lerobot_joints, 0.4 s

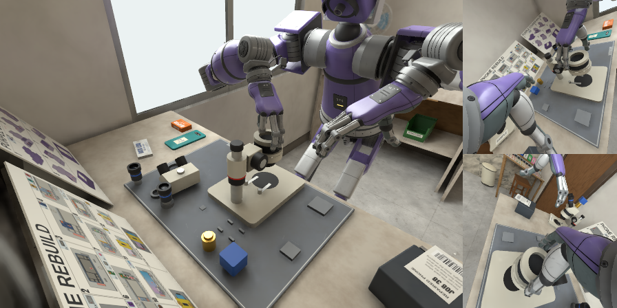R joints 99 33 -55 121 71 -83 18, 451 0 179, 2 -1 -100, 50 87 0, 90, tips 15 -6 124, 24 99 125, 6 99 125, -10 40 66. L joints 123 76 -70 124 95 -71 12, 453 221 235, 0 0 -100, -78 62 0, 96, tips 15 34 109, 21 -127 110, 4 -127 111, -12 -128 107. Torso joints 346. Base. Camera 932 361 514, -58 -60 -55, -72 69 -1
{"right_j1.pos": 99.4, "right_j2.pos": 33.3, "right_j3.pos": -54.9, "right_j4.pos": 121.4, "right_j5.pos": 71.1, "right_j6.pos": -83.2, "right_j7.pos": 17.9, "right_grip.pos": 94, "right_thumb_x.pos": 14.9, "right_thumb_y.pos": -5.8, "right_thumb_z.pos": 124.4, "right_index_x.pos": 23.7, "right_index_y.pos": 99.5, "right_index_z.pos": 125.4, "right_middle_x.pos": 6.2, "right_middle_y.pos": 99.3, "right_middle_z.pos": 125.4, "right_ring_x.pos": -9.9, "right_ring_y.pos": 40.4, "right_ring_z.pos": 66.1, "left_j1.pos": 122.9, "left_j2.pos": 75.7, "left_j3.pos": -70.2, "left_j4.pos": 123.8, "left_j5.pos": 94.8, "left_j6.pos": -70.7, "left_j7.pos": 11.6, "left_grip.pos": 100, "left_thumb_x.pos": 14.9, "left_thumb_y.pos": 33.8, "left_thumb_z.pos": 109.3, "left_index_x.pos": 21.2, "left_index_y.pos": -127.0, "left_index_z.pos": 109.7, "left_middle_x.pos": 3.7, "left_middle_y.pos": -126.9, "left_middle_z.pos": 111.4, "left_ring_x.pos": -12.4, "left_ring_y.pos": -128.1, "left_ring_z.pos": 107.1, "t1.pos": 346.4, "forward.pos": 0.0, "left.pos": 0.0, "turn_left.pos": 0.0}

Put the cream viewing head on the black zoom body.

{"right_j1.pos": 101.8, "right_j2.pos": 34.4, "right_j3.pos": -52.5, "right_j4.pos": 121.5, "right_j5.pos": 74.7, "right_j6.pos": -85.4, "right_j7.pos": 18.1, "right_grip.pos": 94, "right_thumb_x.pos": 14.8, "right_thumb_y.pos": -5.9, "right_thumb_z.pos": 124.3, "right_index_x.pos": 23.7, "right_index_y.pos": 99.4, "right_index_z.pos": 125.4, "right_middle_x.pos": 6.1, "right_middle_y.pos": 100.1, "right_middle_z.pos": 125.3, "right_ring_x.pos": -9.9, "right_ring_y.pos": 40.5, "right_ring_z.pos": 65.6, "left_j1.pos": 126.3, "left_j2.pos": 56.7, "left_j3.pos": -73.8, "left_j4.pos": 120.8, "left_j5.pos": 81.6, "left_j6.pos": -75.0, "left_j7.pos": 34.8, "left_grip.pos": 100, "left_thumb_x.pos": 14.9, "left_thumb_y.pos": 21.6, "left_thumb_z.pos": 117.2, "left_index_x.pos": 21.2, "left_index_y.pos": -113.0, "left_index_z.pos": 119.9, "left_middle_x.pos": 3.7, "left_middle_y.pos": -113.5, "left_middle_z.pos": 121.6, "left_ring_x.pos": -12.4, "left_ring_y.pos": -114.1, "left_ring_z.pos": 117.4, "t1.pos": 346.7, "forward.pos": -0.1, "left.pos": 0.0, "turn_left.pos": 0.0}
